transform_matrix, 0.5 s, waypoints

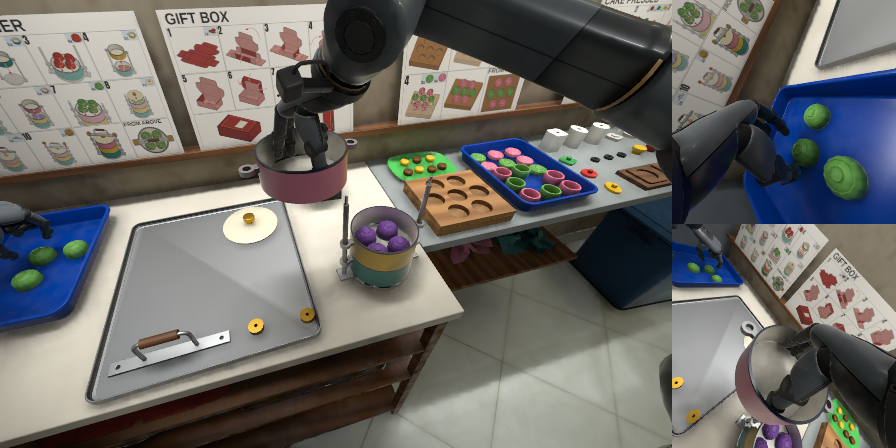R 509 -8 281, 1 1 -100, 85 53 1, 91, tips 18 -3 125, 29 106 123, 6 103 126, -13 40 67. L 632 603 55, 15 21 -97, -91 42 -5, 30, tips 17 -14 123, 26 -78 125, 6 -43 75, -13 -40 66. Base. Head -7 43. Camera 132 -10 511, 72 -9 -69, -12 -99 0
right matrix: -0.526 0.850 0.007 0.509 0.850 0.526 0.006 -0.008 0.001 0.009 -1.000 0.281; gripper: 0.091; thumb: 0.018 -0.003 0.125; index: 0.029 0.106 0.123; middle: 0.006 0.103 0.126; ring: -0.013 0.040 0.067
left matrix: -0.395 -0.906 0.153 0.632 -0.883 0.421 0.207 0.603 -0.252 -0.054 -0.966 0.055; gripper: 0.030; thumb: 0.017 -0.014 0.123; index: 0.026 -0.078 0.125; middle: 0.006 -0.043 0.075; ring: -0.013 -0.040 0.066
base: 0.000 0.000 0.000
head: -0.122 0.759

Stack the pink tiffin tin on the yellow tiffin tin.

right matrix: -0.422 0.907 0.001 0.515 0.907 0.422 0.002 -0.127 0.002 0.002 -1.000 0.298; gripper: 0.096; thumb: 0.022 -0.044 0.105; index: 0.029 0.106 0.124; middle: 0.006 0.137 0.111
left matrix: -0.395 -0.906 0.154 0.632 -0.883 0.421 0.208 0.603 -0.253 -0.054 -0.966 0.055; ring: -0.013 -0.040 0.067
